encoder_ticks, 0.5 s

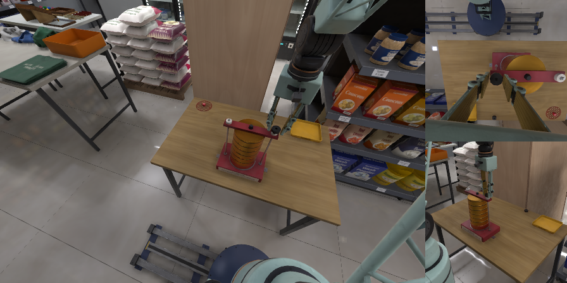R joints -14 20 125 0 35 -159, 581 133 360, 0 0 -100, 12 99 0, 43. Torso joints 166. Base. Camera 51 235 854, 58 21 -79, 34 -94 0
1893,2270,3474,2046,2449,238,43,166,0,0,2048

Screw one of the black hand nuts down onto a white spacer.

1893,2270,3474,2048,2449,401,35,166,0,0,2048
